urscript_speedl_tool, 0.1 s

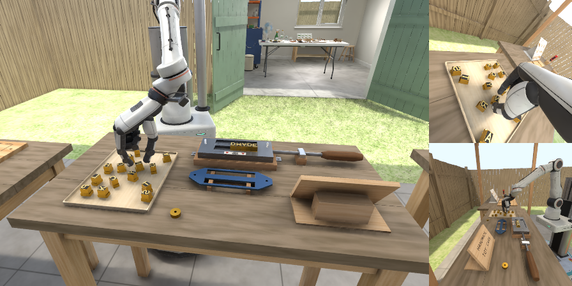R -241 400 640, -5 100 -2, -89 -6 -46, 14, tips 22 42 177, 22 92 178, 9 62 105, -14 57 94, -30 56 84. Base. Camera 1294, 0 47 88, 100 1 0

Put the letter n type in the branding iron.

speedl(in_tool([0.002, -0.010, 0.035, 0.00, 0.00, 0.00]), a=5)
rq_move(235)
set_thumb([0.000, 0.028, -0.011])
set_index([0.001, -0.029, -0.011])
set_middle([0.000, 0.000, 0.000])
set_ring([0.000, 0.000, 0.000])
set_little([0.000, 0.000, 0.000])
set_base([0.000, 0.000, 0.00])
